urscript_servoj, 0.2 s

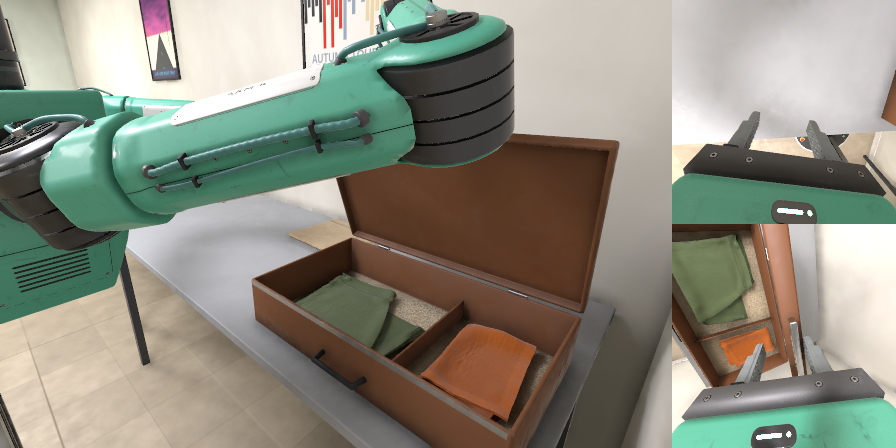R joints 114 57 -92 98 -91 88 -49, 647 -353 1263, 42 -1 -91, 91 -1 42, 56. L joints 104 59 -104 104 -83 87 29, 573 339 1072, 0 0 -100, -26 -96 0, 70. Torso joints 689. Base. Camera -2 -731 1345, 67 65 -35, 69 -72 -1
servoj([1.9912, 1.0028, -1.5973, 1.7126, -1.5946, 1.5353, -0.8521]) # right
rq_move(126) # right
servoj([1.8198, 1.0262, -1.8078, 1.8122, -1.4559, 1.5126, 0.5018]) # left
rq_move(94) # left
set_torso([0.689])
set_base([0.000, 0.000, 0.0000])

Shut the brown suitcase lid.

servoj([1.9970, 1.0674, -1.5984, 1.8274, -1.5937, 1.5411, -0.8016]) # right
set_base([0.000, 0.000, -0.0001])
